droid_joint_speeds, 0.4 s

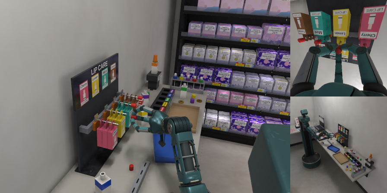R joints -34 37 102 -1 -74 -72, 569 431 231, 31 94 -16, -80 35 49, 14, tips 0 -15 152, 14 8 152, -13 8 152. Torso joints 595. Base. Camera -241 182 708, 88 23 -41, 28 -96 5

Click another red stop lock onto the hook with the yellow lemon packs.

[-0.01, 0.01, -0.03, -0.01, 0.02, 0.01, 1.00, 0.000, 0.000, 0.000, 0.000, 0.000, 0.000, 0.000, 0.000, 0.000, 0.000, 0.000, 0.000, 0.000]
